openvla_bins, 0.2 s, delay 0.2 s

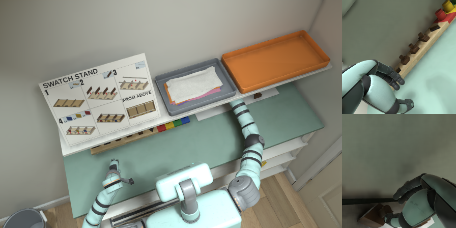R 357 -125 1674, 10 41 90, 43 -84 34, 29, tips 13 18 105, 18 60 106, 3 61 105. L -264 271 1428, -2 35 94, 26 91 -33, 29, tips 13 -19 104, 18 -60 105, 3 -60 105. Base. Camera 1449, -4 -53 -85

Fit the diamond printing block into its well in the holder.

128 129 128 128 128 128 94 128 128 128 128 128 128 128 128 128 128 128 128 128 128 128 91 128 128 128 128 128 128 128 128 128 128 128 128
